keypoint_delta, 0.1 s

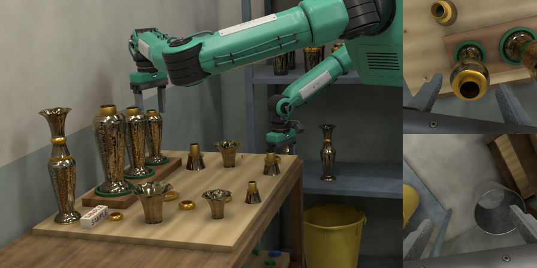R 240 648 2119, 0 100 0, -67 0 -74, 110. L -170 376 1844, -1 100 0, -67 0 -74, 76. Base. Camera 1394, -1 24 97, 100 6 0

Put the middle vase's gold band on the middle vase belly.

R500500500 L501493500499500500499500500 B500500500
